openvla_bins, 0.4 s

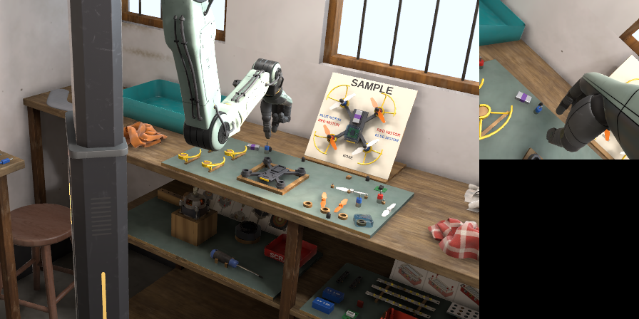R 103 -94 2057, -4 91 42, 42 -36 83, 18, tips 20 30 149, 20 82 150, 8 53 89, -14 48 80. Base. Camera 838, 6 -92 -40

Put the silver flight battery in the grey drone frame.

97 131 194 130 103 118 43 128 128 128 128 128 128 128 128 128 128 128 128 128 128 128
